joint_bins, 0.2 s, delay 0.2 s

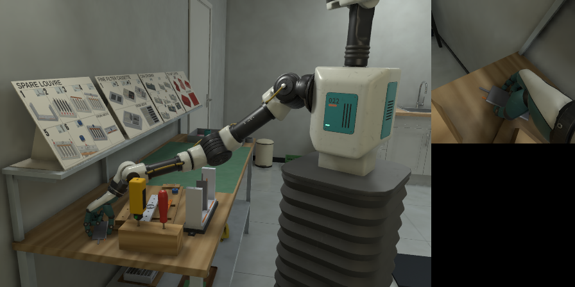R joints 18 44 53 48 -42 10, 459 -631 15, 12 17 -98, 82 -57 0, 29, tips 15 16 124, 15 76 126, 6 44 74, -10 40 66, -21 39 59. Torso joints 449. Base. Camera 980 331 580, -74 -64 -23, -66 75 2

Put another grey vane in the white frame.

128 128 128 128 128 128 31 128 131 127 129 124 127 128 128 126 128 128 126 128 128 126 128 128 128 128
